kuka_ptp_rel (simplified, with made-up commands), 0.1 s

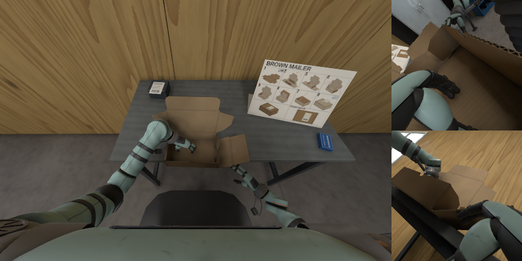R joints -22 33 -23 94 -31 46 31, 273 -183 786, 52 61 -59, 53 31 79, 81, tips 13 -10 103, 18 89 104, 4 88 106. L joints 20 13 -23 95 83 -102 -28, 377 52 814, 0 -1 -100, 4 100 -1, 60, tips 12 -2 105, 18 -75 105, 3 -75 105. Torso joints 309. Base. Head 0 53. Camera 93 -2 1426, 56 0 -83, 0 -100 0

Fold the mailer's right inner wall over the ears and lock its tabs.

R: PTP_REL {A1 2.19, A2 3.42, A3 -1.90, A4 1.54, A5 -0.65, A6 -0.64, A7 3.33}
L: GRIP(58.6)
